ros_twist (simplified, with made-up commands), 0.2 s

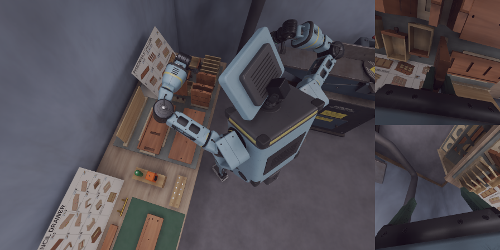R 427 -345 314, 42 1 -91, -1 100 1, 110. L 557 205 231, 16 14 -98, -66 75 0, 16. Base. Camera -71 498 1182, 34 -18 -92, -53 -85 -3

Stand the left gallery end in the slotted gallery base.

right_twist: {linear: {x: 0.000, y: 0.000, z: 0.000}, angular: {x: 0.00, y: 0.00, z: 0.00}}
right_gripper: {position: 0.110}
left_twist: {linear: {x: -0.120, y: 0.203, z: -0.004}, angular: {x: 0.00, y: 0.00, z: 0.00}}
left_gripper: {position: 0.000}
cmd_vel: {linear: {x: 0.000, y: 0.000}, angular: {z: 0.00}}
